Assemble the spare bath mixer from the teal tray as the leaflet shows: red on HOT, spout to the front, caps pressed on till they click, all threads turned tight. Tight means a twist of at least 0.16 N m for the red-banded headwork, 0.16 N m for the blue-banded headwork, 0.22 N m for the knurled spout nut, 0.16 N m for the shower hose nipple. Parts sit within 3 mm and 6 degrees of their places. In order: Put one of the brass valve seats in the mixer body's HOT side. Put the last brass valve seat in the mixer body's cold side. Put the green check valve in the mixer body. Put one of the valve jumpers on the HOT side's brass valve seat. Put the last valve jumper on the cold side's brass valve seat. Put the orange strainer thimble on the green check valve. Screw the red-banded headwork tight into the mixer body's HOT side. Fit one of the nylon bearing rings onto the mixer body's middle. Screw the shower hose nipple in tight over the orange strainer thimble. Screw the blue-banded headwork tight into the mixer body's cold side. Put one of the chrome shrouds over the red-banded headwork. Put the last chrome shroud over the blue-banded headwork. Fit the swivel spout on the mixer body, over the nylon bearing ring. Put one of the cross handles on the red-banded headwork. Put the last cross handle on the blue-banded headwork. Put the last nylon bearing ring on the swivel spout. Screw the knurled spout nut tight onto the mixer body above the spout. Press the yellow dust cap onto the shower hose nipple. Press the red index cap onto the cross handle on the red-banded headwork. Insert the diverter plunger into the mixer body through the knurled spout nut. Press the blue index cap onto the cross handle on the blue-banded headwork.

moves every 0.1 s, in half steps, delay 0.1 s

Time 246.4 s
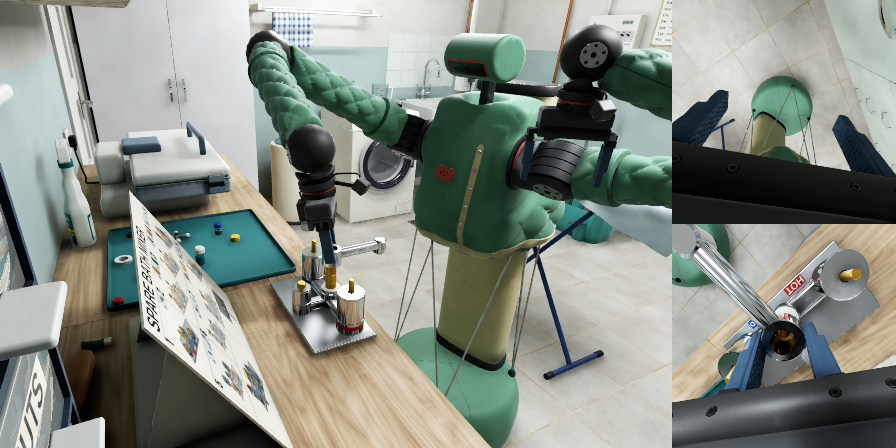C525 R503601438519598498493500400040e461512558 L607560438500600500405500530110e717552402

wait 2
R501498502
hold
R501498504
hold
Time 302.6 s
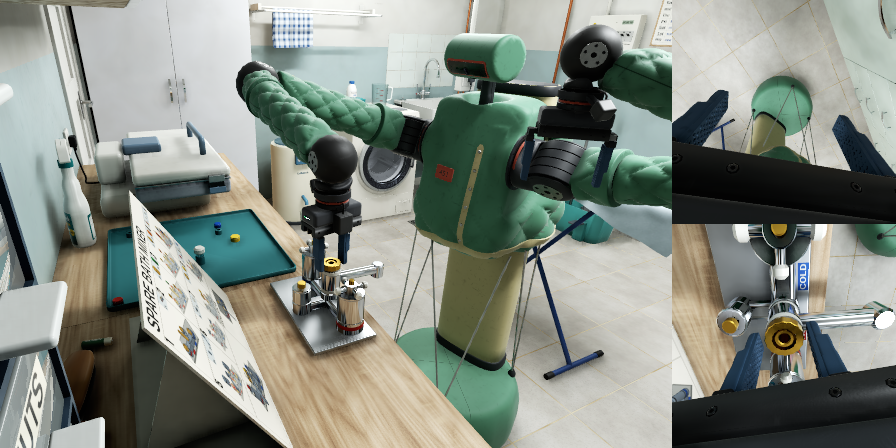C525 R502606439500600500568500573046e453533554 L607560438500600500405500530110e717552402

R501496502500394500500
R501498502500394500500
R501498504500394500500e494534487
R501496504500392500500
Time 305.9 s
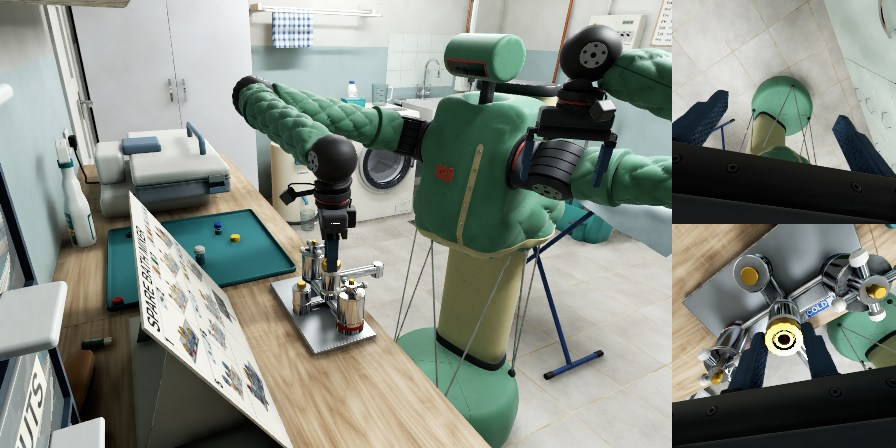C525 R502606439500600500510500600036e451537554 L606560438500600500405500530110e717552402

R501496502500606500500e512478492
R501496502500604500500
R501496502500606500500e515474490
R501496502500606500500
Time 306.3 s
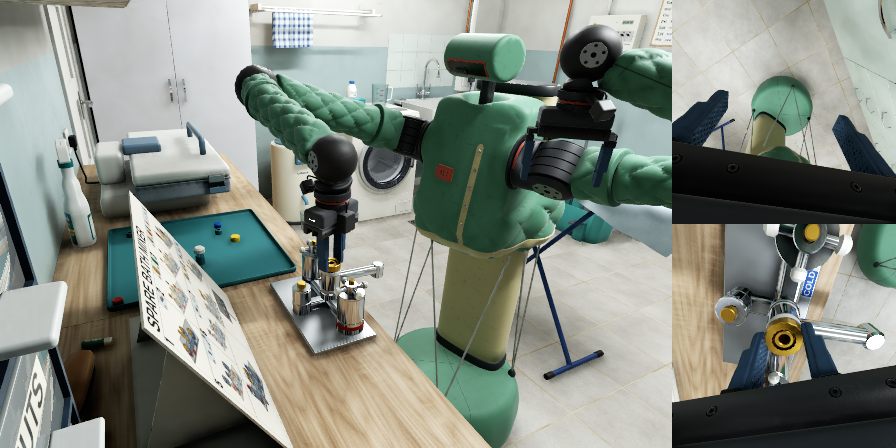C525 R502606439500600500578500562036e454530554 L607560438500600500405500530110e717552402

R501496502500604500500e516472489
R501496502498606501500
R501496502498606501500
R500496500500606500500e521470488
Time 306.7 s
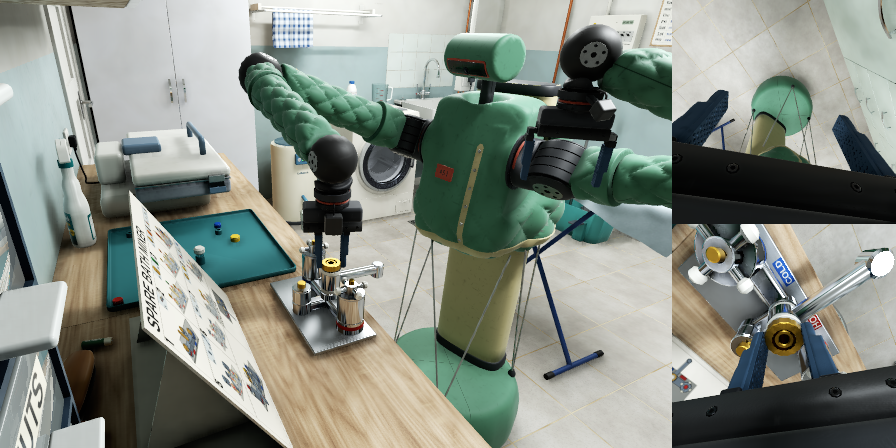C525 R503606439500600500599500488036e457523554 L607560438500600500405500530110e717552402

R500496500500608500500
R500496500498608501500
R500496500498606501500e527464486
R500496500498606501500
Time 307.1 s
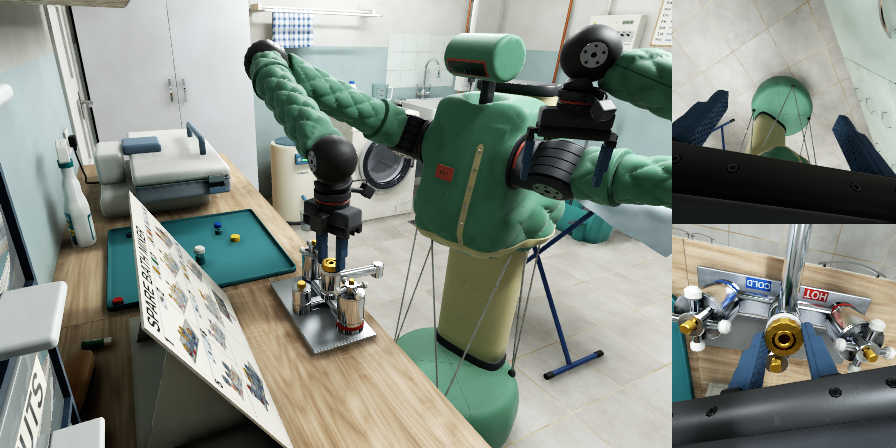C525 R503606439500600500560500420036e462514553 L607560438500600500405500530110e717552402

R500496500498606501500
R499496503500604500500e535462483
R499496503500606500500
R499496503500602500500
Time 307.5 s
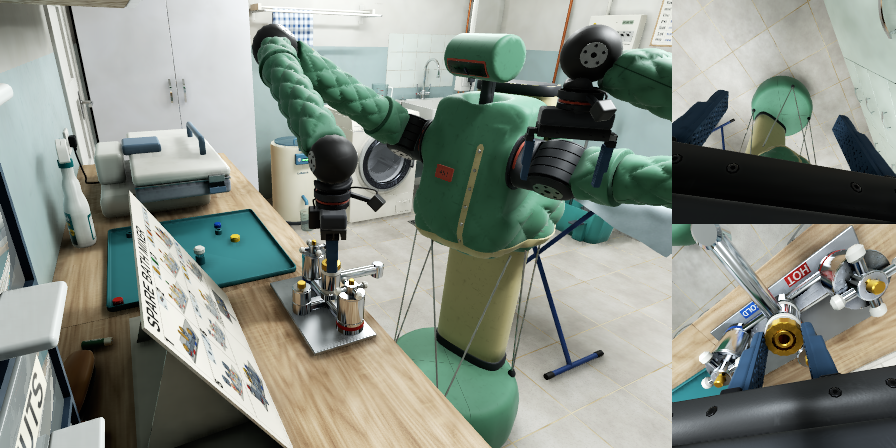C525 R503606439501600500484500401036e469504552 L607560438500600500405500530110e717552402

R499496503501582502500
R499496503501562502500
R499496503500532500500
R499496503500510500500
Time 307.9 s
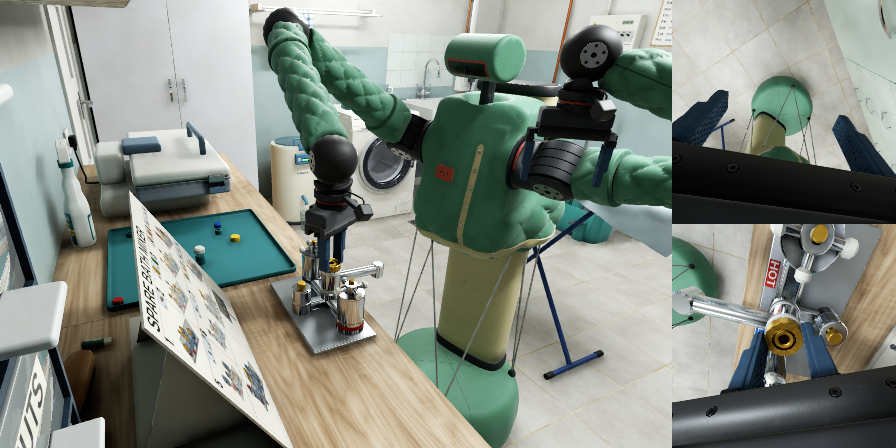C525 R503606439500600500435500424036e475498551 L607560437500600500405500530110e717552402

hold
hold
R499496503500500500510
hold
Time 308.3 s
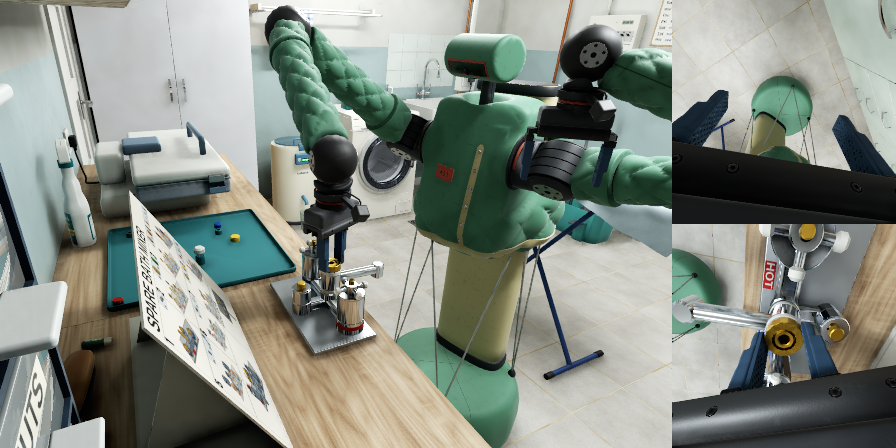C525 R503606438500600500433500425042e475498551 L607560438500600500405500530110e716552402

hold
hold
R499498503500488500500
R501498502500466500500
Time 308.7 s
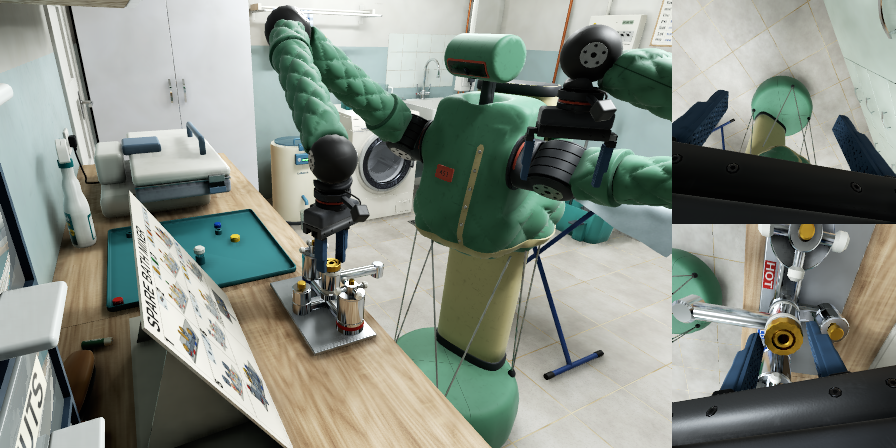C525 R503606438500600500436500423046e474498551 L607560438500600500405500530110e716552402

R502498503500440500500
R501498504500414500500
R498498504500398500500
R499498503500396500500e468552493
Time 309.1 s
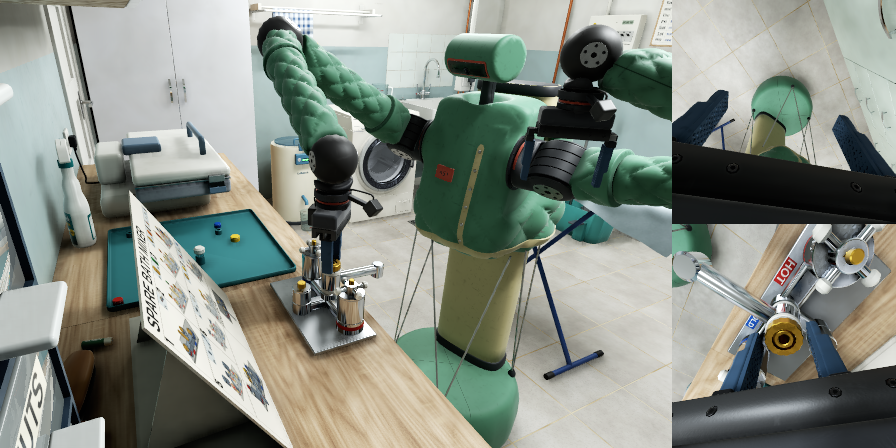C525 R503606439500600500490500400046e467507552 L606560438500600500405500530110e716552402

R501498502500396500500
R501496502498396501500
R502498503499396498500
R501498504499394498500e475550493
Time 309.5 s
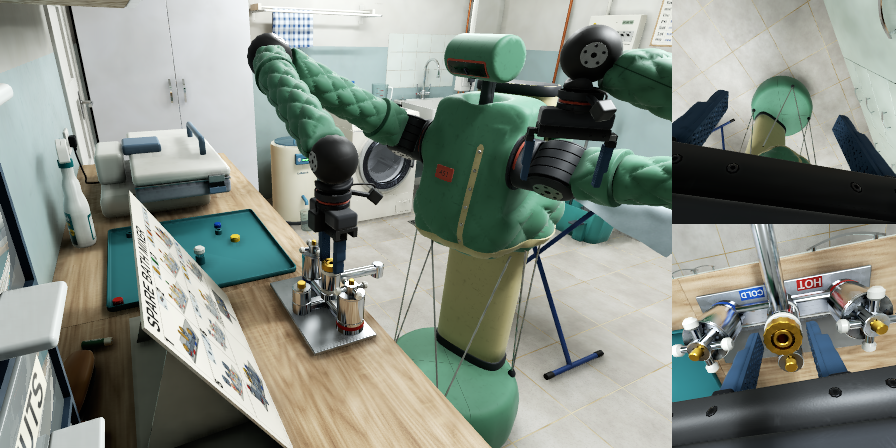C525 R503606438500600500564500423046e461517553 L607560438500600500405500530110e717552402

R499498503500394500500
R501496502500394500500
R501498502500394500500e483546490
R499498503498394501500
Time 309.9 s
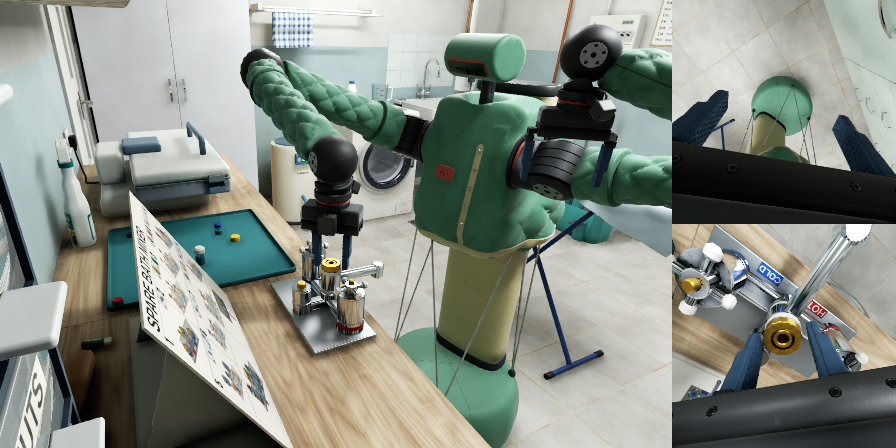C525 R503606438500600500600500492046e456525554 L607560438500600500405500530110e717552402

R501496504500394500500
R501496504500394500500e489540488
R499498503500396500500
R499498503500394500500
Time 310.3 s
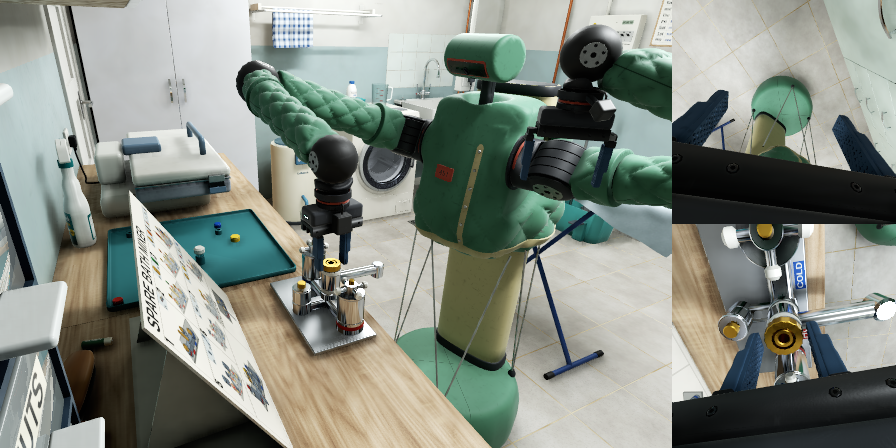C525 R503606438500600500575500566046e453532554 L606560438500600500405500530110e717552402

R499498503500394500500e490538490
R499498503500394500500
R502498503500396500500
R501498504500394500500e495534489
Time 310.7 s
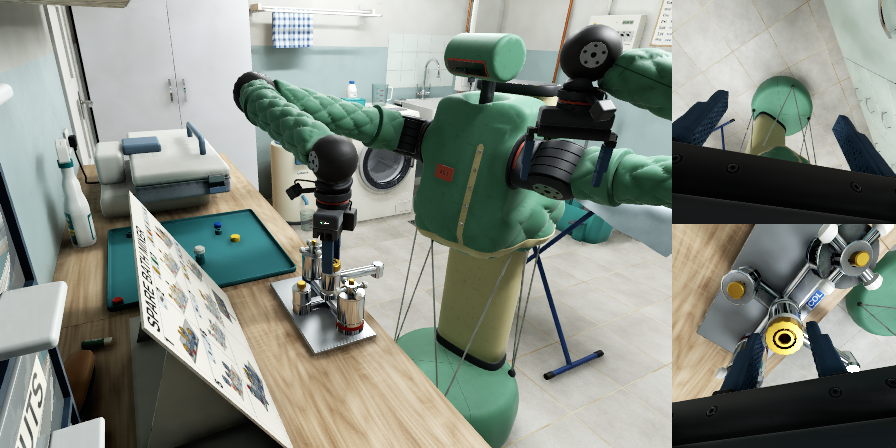C525 R503606439500600500504500600046e451539554 L607560438500600500405500530110e717552402

R499496503500394500500
R499496503500396500500
R501498502500392500500e496532488
R501498502500396500500
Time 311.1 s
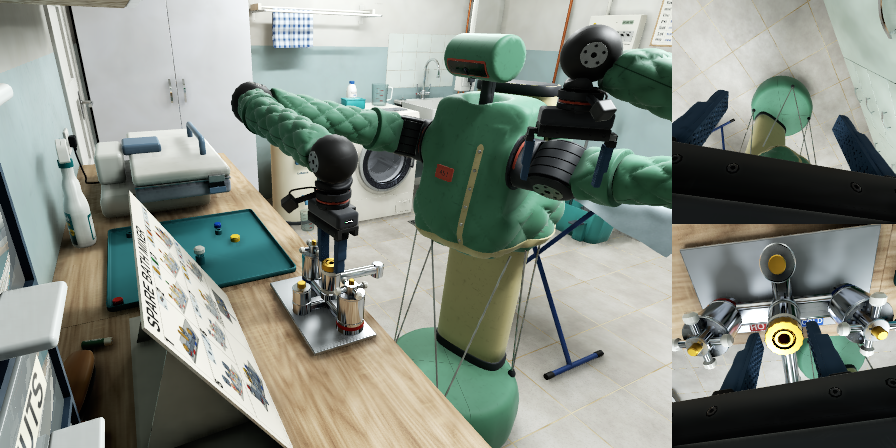C525 R502606439500600500431500572046e449545553 L606560438500600500405500530110e717552402

R502498503500396500500e499524488
R499498503500394500500
R499496503500404500500
R499498503500428500500
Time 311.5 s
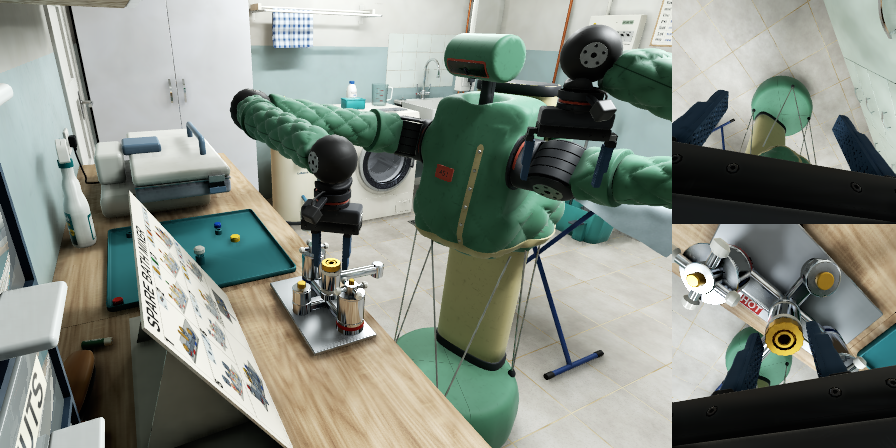C525 R503606438500600500400500505046e448549553 L607560438500600500405500530110e717552402

R499498503500454500500
R501496502500480500500
R502496503
hold
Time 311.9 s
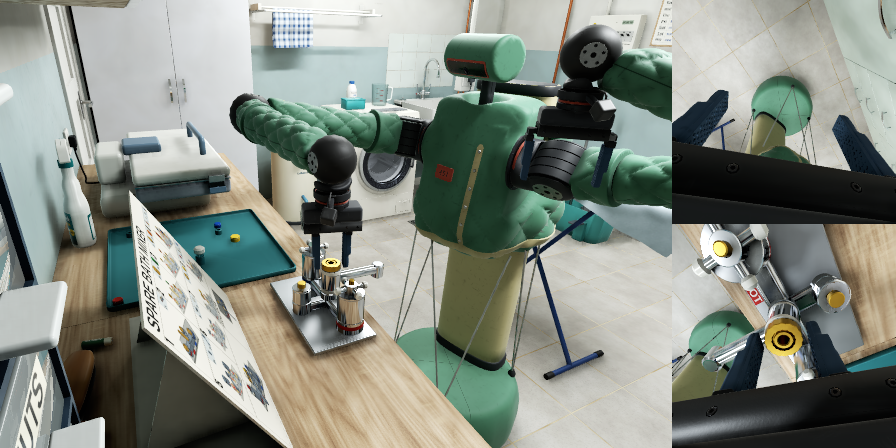C525 R503606438500600500401500484046e448551553 L607560438500600500405500530110e717552402

R499496503500502500460
R499496503500500500460
R499498503500500500460
R499498503500500500490
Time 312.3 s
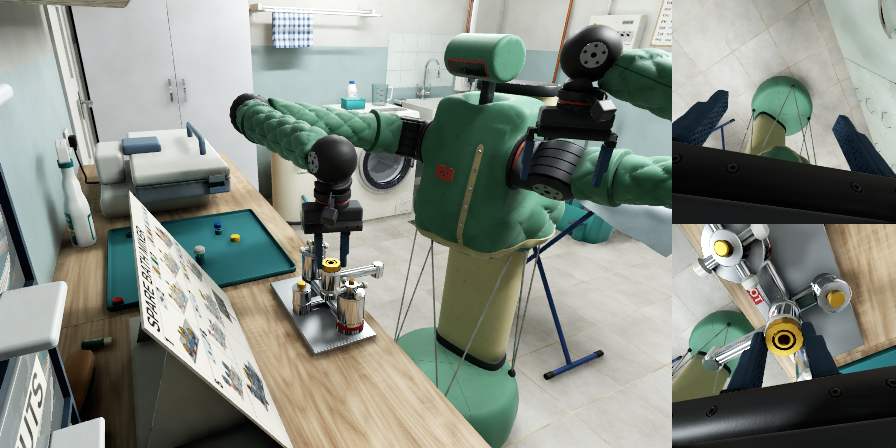C525 R503606438500600500401500484037e448551553 L607560438500600500405500530110e717552402

R499498503498504501490
R499498503498522501490e504496492
R499498503500546500500
R501498504500574500500
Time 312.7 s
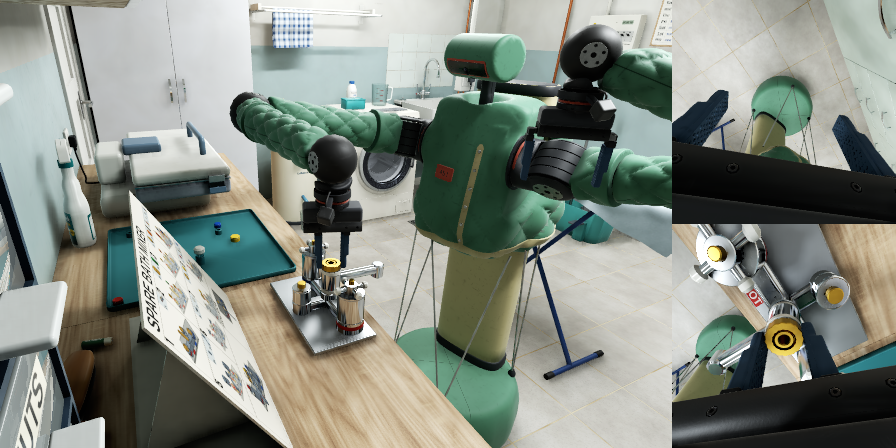C525 R503606438500600500400500501037e448549553 L607560438500600500405500530110e717552402

R501498504500596500500e508486490
R502498503500604500500
R502498503500606500500e509482492
R502498503500606500500
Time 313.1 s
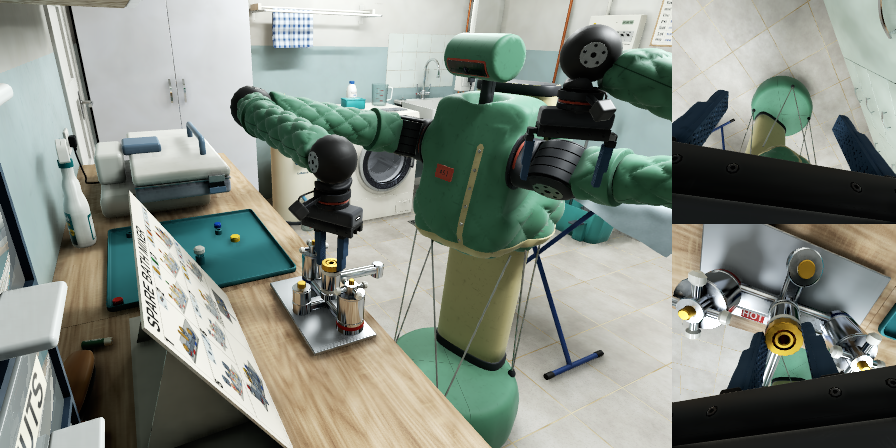C525 R502606438500600500428500570037e449545553 L606560438500600500405500530110e717552402

R502498503500604500500
R502498503500606500500e510480490
R502498503500608500500
R501498502500606500500
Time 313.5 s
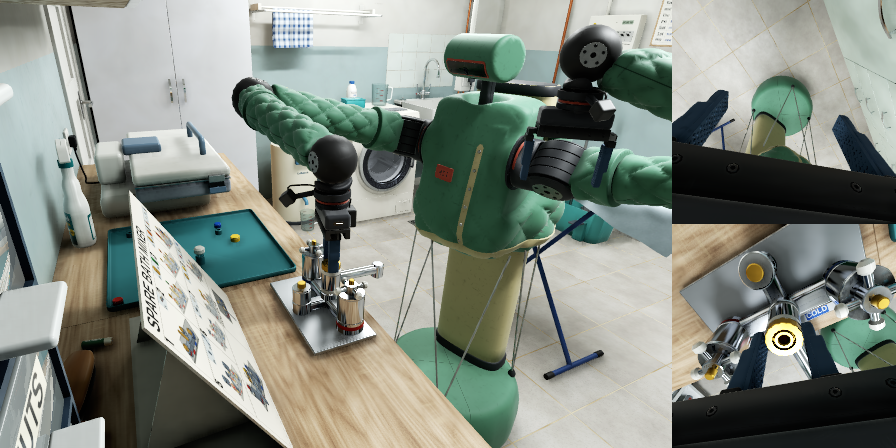C525 R502606439500600500500500600037e451539554 L606560438500600500405500530110e717552402

R501498502500606500500e510478493
R501498502499606498500
R501498502499606498500e513476491
R501498502500604500500
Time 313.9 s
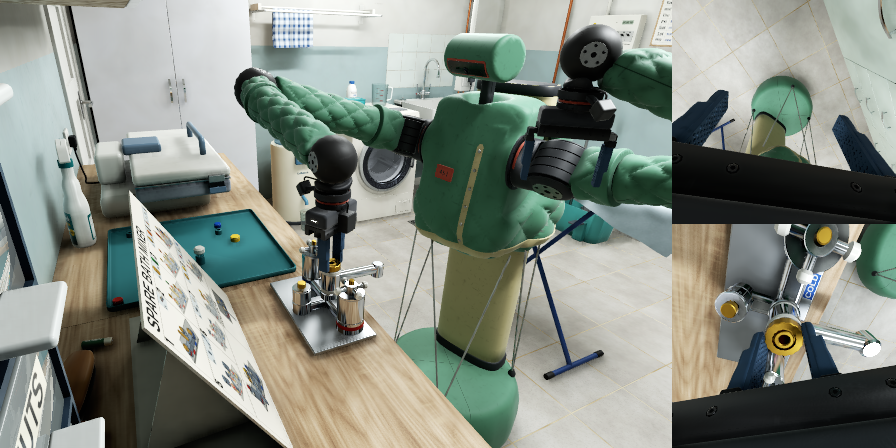C525 R502606439500600500572500569037e453533554 L607560438500600500405500530110e717552402

R501498502500604500500
R503498501500606500500e515474490
R501498502500606500500
R500498500498606501500
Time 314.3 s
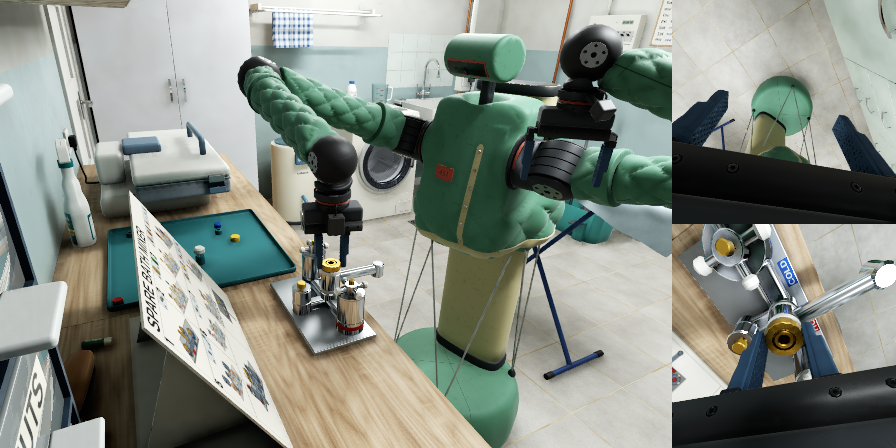C525 R503607439500600500600500497037e456526554 L606560438500600500405500530110e717552402

R500498500498604501500e521470488
R500498500498604501500
R500498500500606500500
R500498500500606500500e526464485
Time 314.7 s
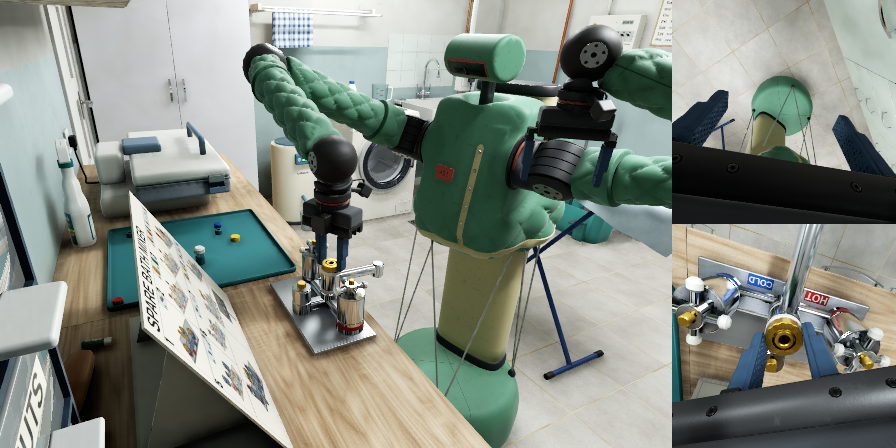C525 R503607439501600500568500427037e460518553 L607560438500600500405500530110e717552402

R500498500498606501500
R500498500499606503500
R498498501501604502500
R499498503500606500500e538460481
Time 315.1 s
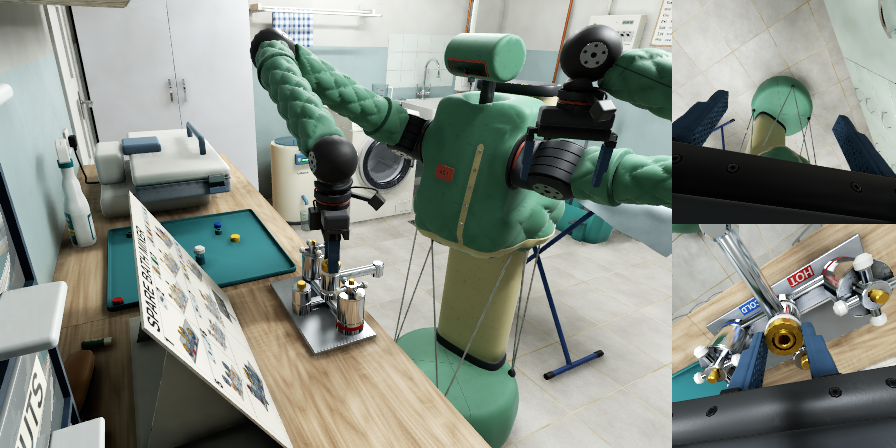C525 R503607439500600500495500400037e466509552 L607560438500600500405500530110e717552402

R499498503500602500500
R499498503500584500500
R499498503500562500500
R499498503500534500500
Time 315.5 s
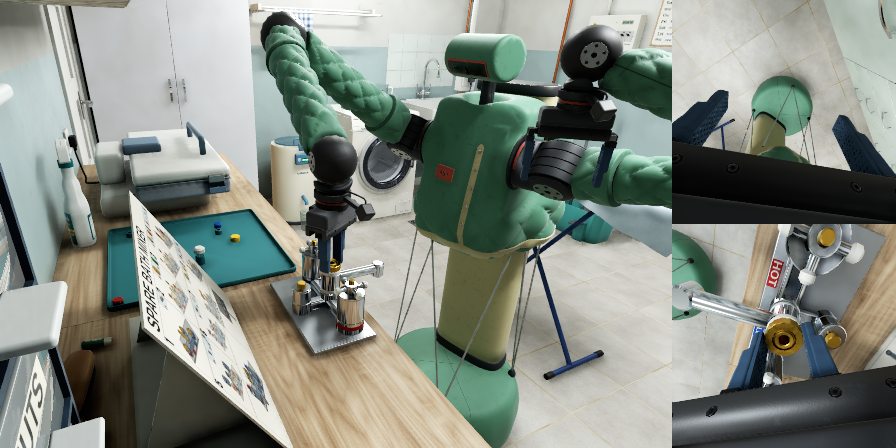C525 R503607439500600500437500422037e473500551 L607560437500600500405500530110e717552402

hold
hold
R499498503500500500510
hold
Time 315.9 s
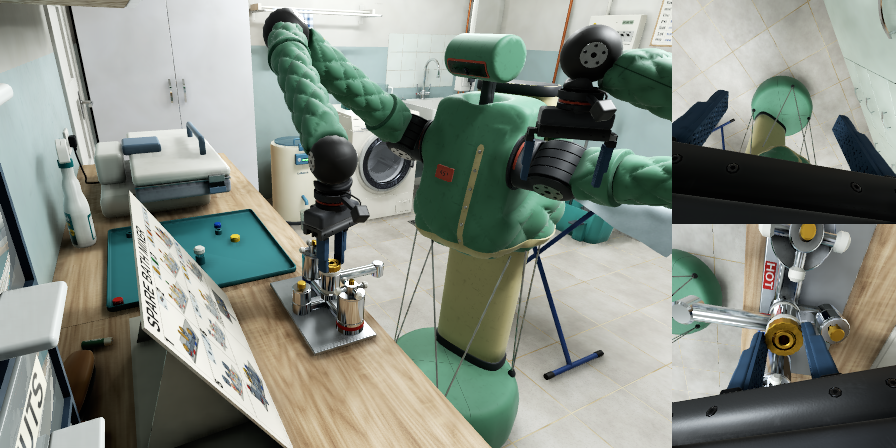C525 R503607438500600500433500426037e473499551 L607560438500600500405500530110e716552402

hold
hold
R502496503500496500500
R502496503500478500500
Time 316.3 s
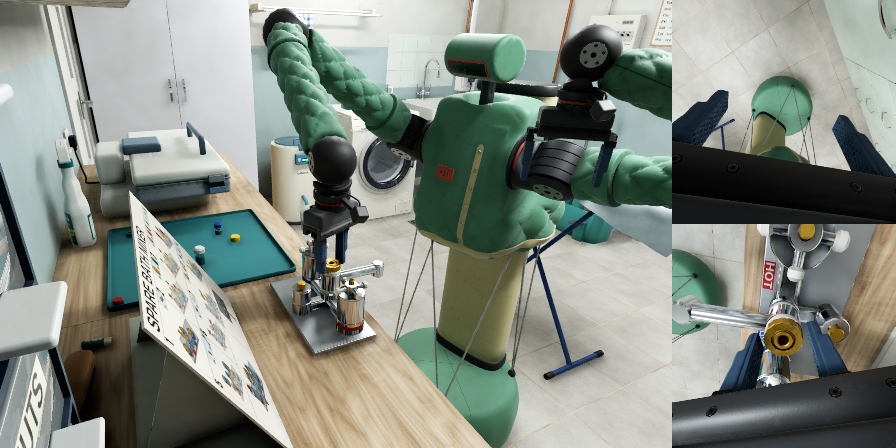C525 R503607438500600500434500425047e473499551 L607560438500600500405500530110e717552402

R499496503500454500500
R497498502498426501500
R499498503498406501500
R501498504500396500500
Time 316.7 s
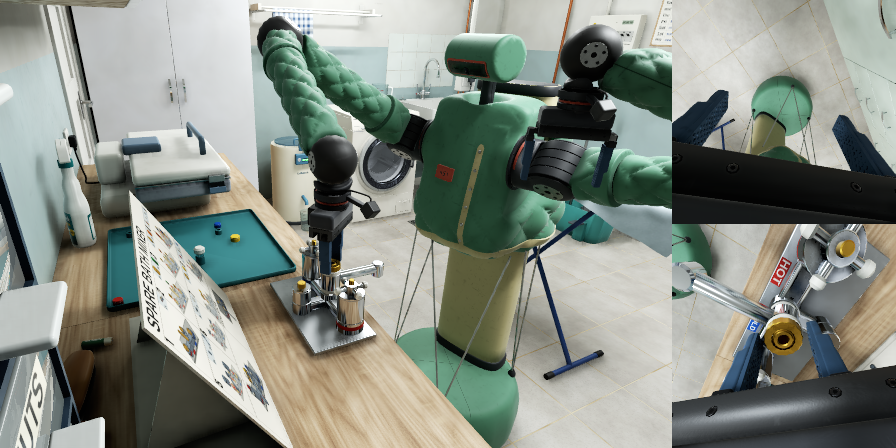C525 R503607438500600500481500402047e467507553 L606560438500600500405500530110e716552402

R499498503500396500500e472550491
R501498502500394500500
R502496503500396500500
R501498504500394500500
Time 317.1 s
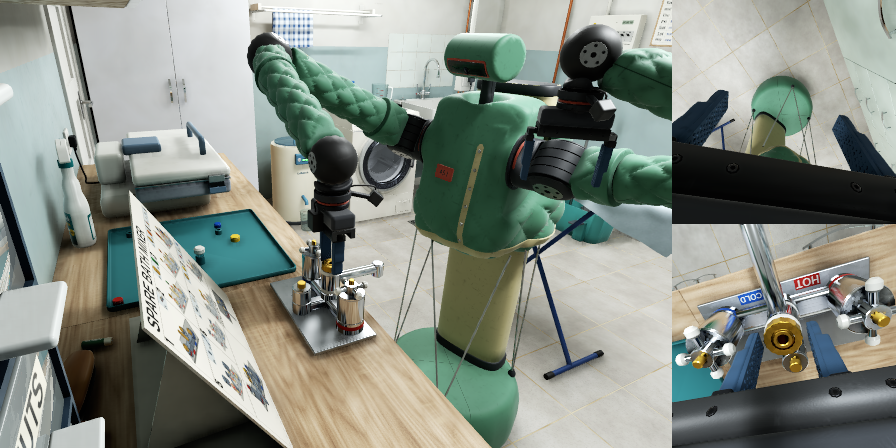C525 R503607439500600500557500418047e461516553 L607560438500600500405500530110e717552402

R499498503498396501500e480548492
R499498503500396500500
R501498502500394500500e483544490
R499496503500394500500
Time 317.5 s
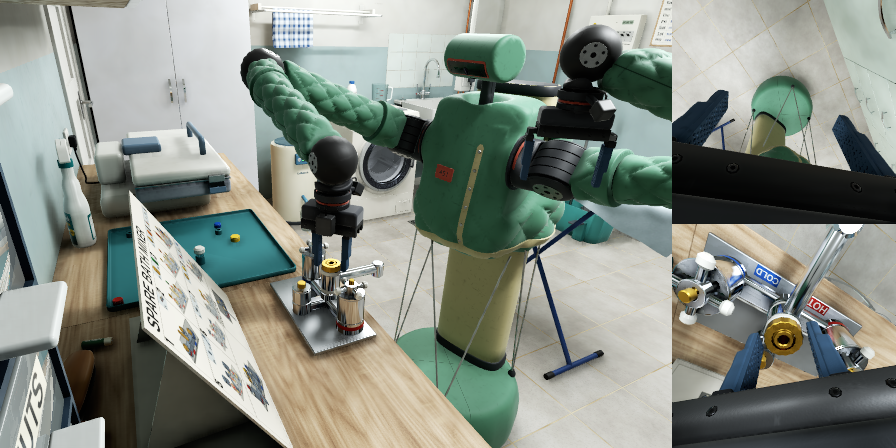C525 R503607438500600500598500483047e456525554 L606560438500600500405500530110e717552402

R501496504500394500500
R499498503500396500500e489540491
R501498502499394498500
R501498502499392498500
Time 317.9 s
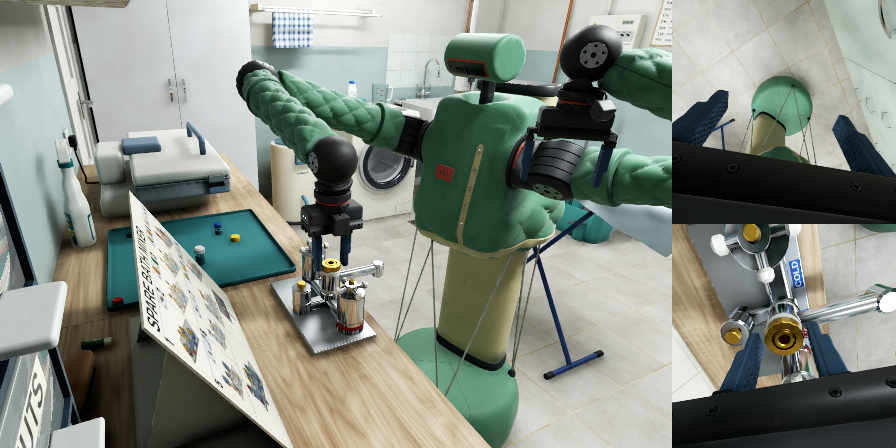C525 R503607438500600500581500558047e453532554 L607560438500600500405500530110e717552402

R501498504500392500500e492538488
R499498503500394500500
R501496502500396500500
R499498503500396500500e495530489
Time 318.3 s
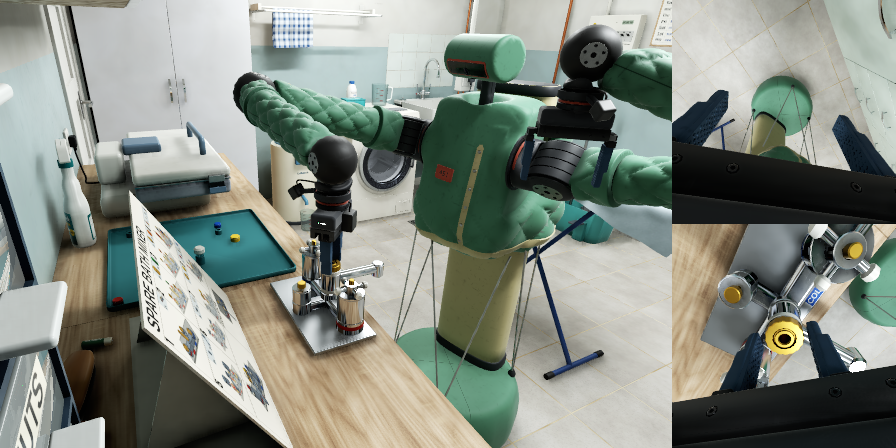C525 R503607438500600500524500597047e451537554 L607560438500600500405500530110e717552402

R499498503500394500500
R501496504500394500500
R501498504500394500500e496530491
R499498503500394500500
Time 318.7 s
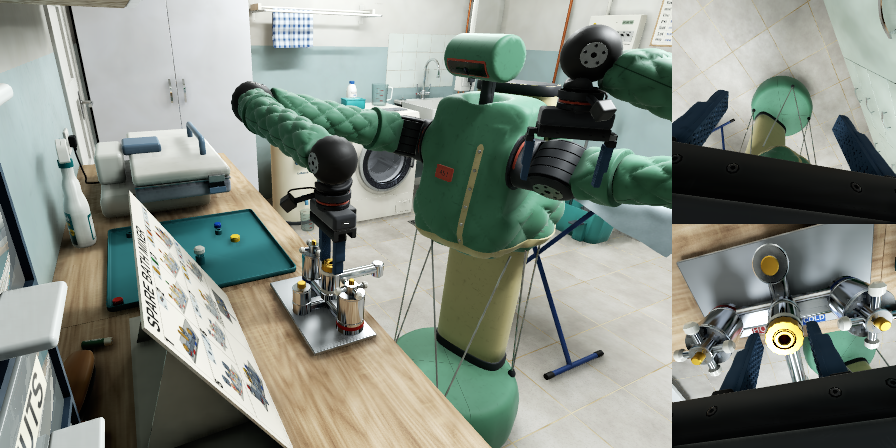C525 R503607439500600500448500585047e450543553 L607560438500600500405500530110e717552402

R501496502500392500500
R501498502500392500500e498530490
R499498503500398500500
R501496504500418500500
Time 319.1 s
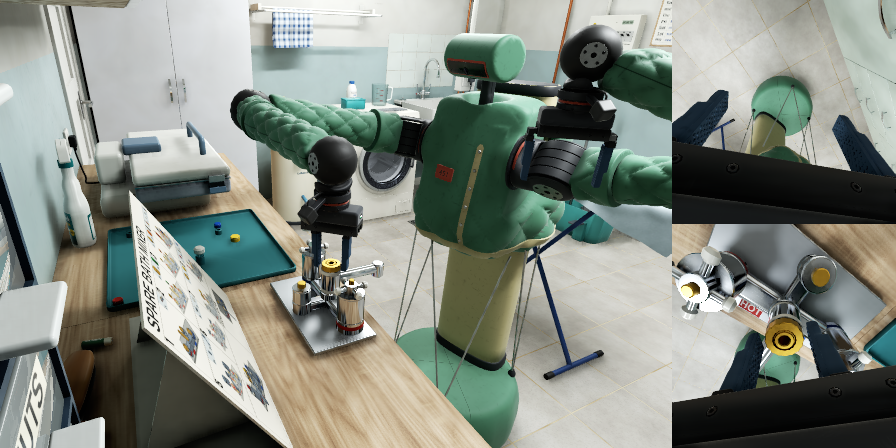C525 R502607438500600500401500512047e448549553 L607560438500600500405500530110e717552402

R502498503500442500500
R501498502500468500500
R501498502500488500500
hold
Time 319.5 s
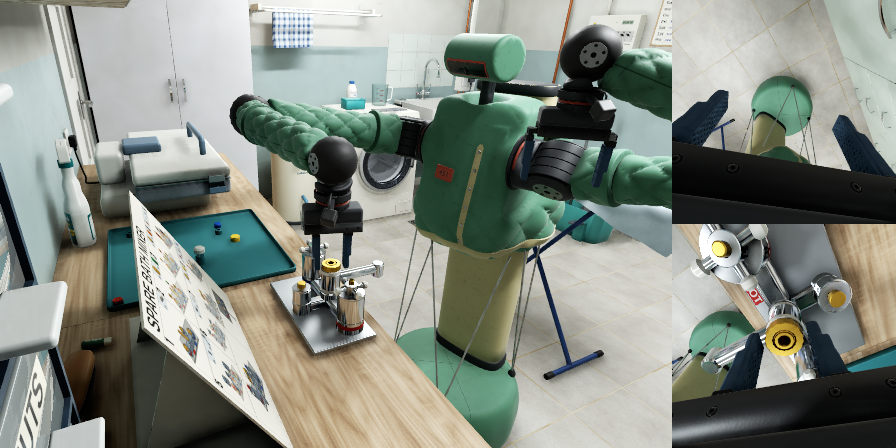C525 R503607438500600500401500484047e448551553 L607560438500600500405500530110e717552402

hold
R499496503498502501460
R499496503498500501460
R499496503500500500460e503500493
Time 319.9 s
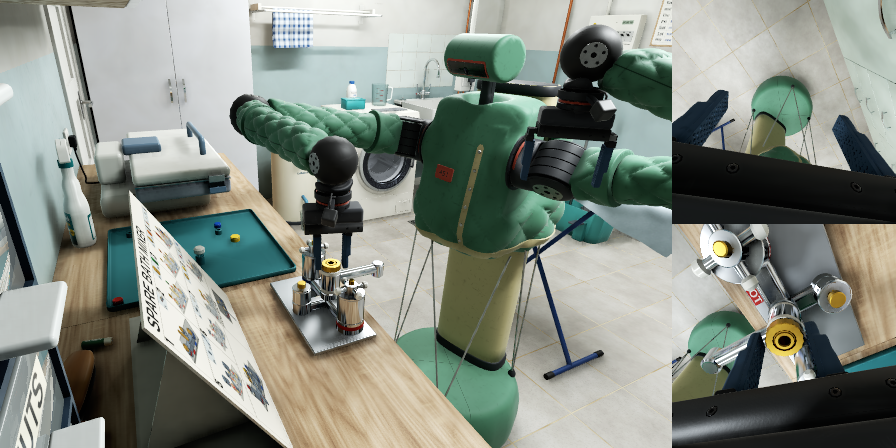C525 R503607438500600500401500484037e448551553 L607560438500600500405500530110e717552402

R501496504500500500490e503500493
R501496504500504500490e503502493
R501496504500520500490
R501498504500542500500
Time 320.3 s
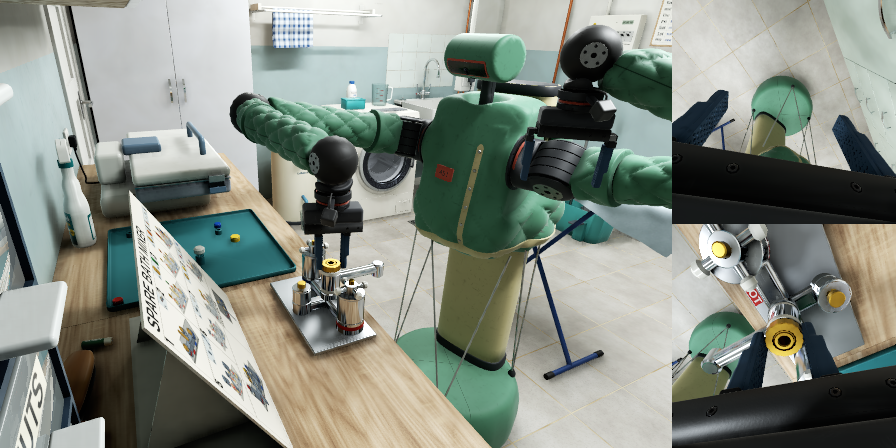C525 R503607438500600500400500490037e448550553 L607560437500600500405500530110e717552402

R501498504500570500500
R501498504500590500500e508486490
R501498504499598498500
R502498503499602498500
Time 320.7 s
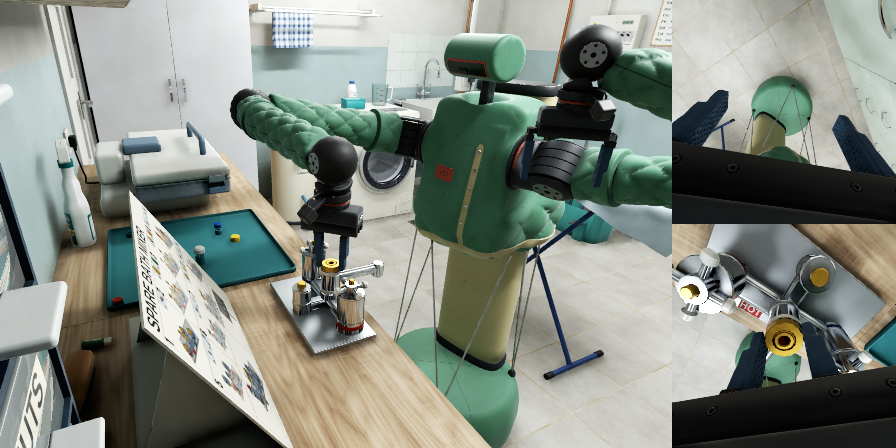C525 R502607438500600500413500550037e449547553 L607560438500600500405500530110e717552402

R502498503500600500500e507486493
R502498503500598500500
R502498503499600498500
R502498503499602498500e509482492
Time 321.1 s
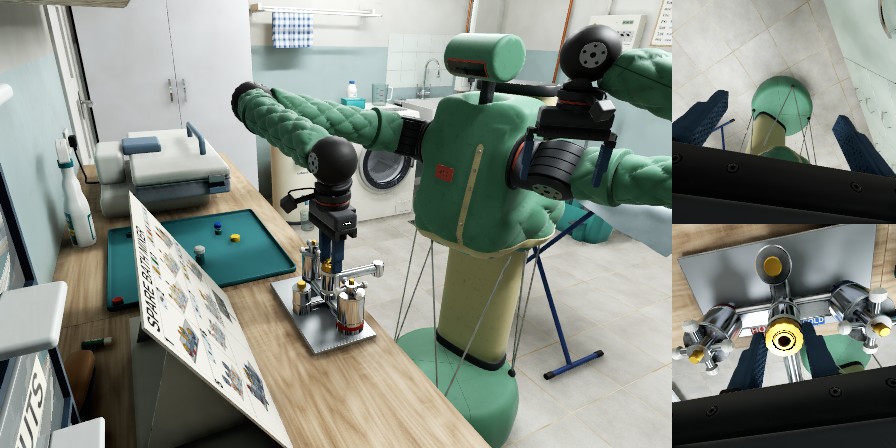C525 R502607439500600500470500595037e450543553 L606560438500600500405500530110e717552402

R502498503500600500500
R502498503500600500500
R503498501499600498500e510482490
R503498501499602498500
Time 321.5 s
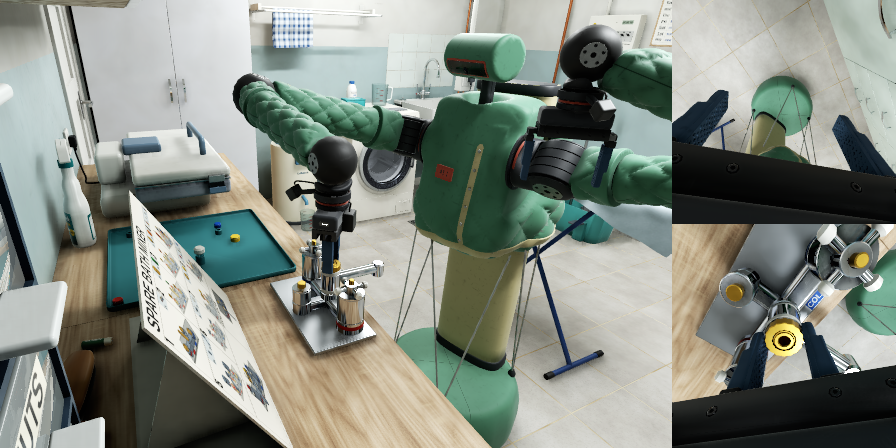C525 R502607439500600500544500590037e452536554 L606560438500600500405500530110e717552402

R503498501500600500500
R503498501500600500500e513478491
R503498501498600501500
R501498502498600501500
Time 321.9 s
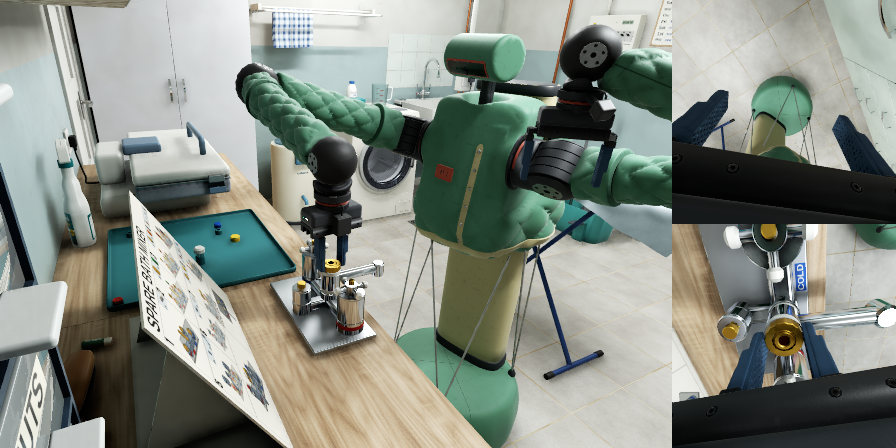C525 R502607439500600501593500536037e454530554 L607560438500600500405500530110e717552402

R500498500498598501500e515476490
R500498500498598501500
R500498500498600501500
R500498500498598501500e519470489
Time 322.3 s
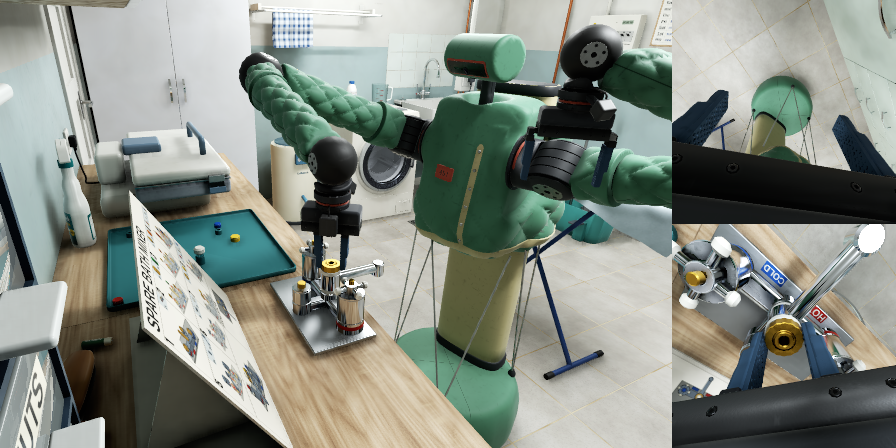C525 R503607439500600500593500463037e457524553 L607560438500600500405500530110e717552402

R501496502500580500500
R502496503500558500500
R502496503500540500500
R502496503500524500500
